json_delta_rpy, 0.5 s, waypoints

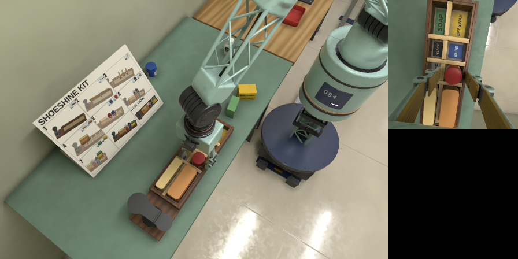R 728 -321 898, -1 0 -100, 1 100 0, 72. Camera 1062 -119 1814, -40 -27 -88, -55 83 0

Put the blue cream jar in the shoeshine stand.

{"arm": {"position": {"x": -5.0, "y": -5.3, "z": 25.4}, "rotation": {"roll": 0.0, "pitch": 0.0, "yaw": 0.5}}}
